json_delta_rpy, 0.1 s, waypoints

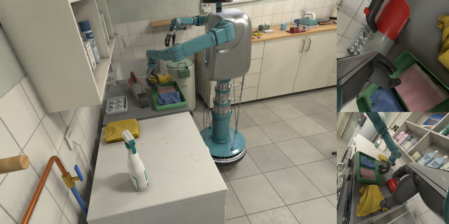R 396 -200 1120, 14 28 -95, 43 85 32, 78, tips 15 0 125, 21 93 125, 4 93 125. L 514 108 928, -47 -2 -88, -86 -19 47, 23, tips 15 -28 125, 21 -66 125, 4 -65 125. Base. Camera 300 1499 1555, 9 -84 -53, -99 -4 -10

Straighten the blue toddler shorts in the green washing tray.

{"right": {"position": {"x": 0.5, "y": 0.2, "z": -0.2}, "rotation": {"roll": -0.4, "pitch": 0.3, "yaw": -0.6}, "thumb": {"thumb_x": 0.3, "thumb_y": 0.5, "thumb_z": 0.0}, "index": {"index_x": -0.1, "index_y": -0.8, "index_z": 0.9}, "middle": {"middle_x": 0.0, "middle_y": -0.4, "middle_z": 0.0}}, "left": {"position": {"x": -9.4, "y": 7.2, "z": 27.6}, "rotation": {"roll": 0.0, "pitch": -6.2, "yaw": -0.9}, "grip": 0.70, "thumb": {"thumb_x": -0.1, "thumb_y": 25.0, "thumb_z": 0.1}, "index": {"index_x": 0.0, "index_y": -24.9, "index_z": 0.1}, "middle": {"middle_x": 0.0, "middle_y": -25.4, "middle_z": 0.1}}, "base": {"forward": -0.1, "left": 0.3, "turn_left": 0.0}}
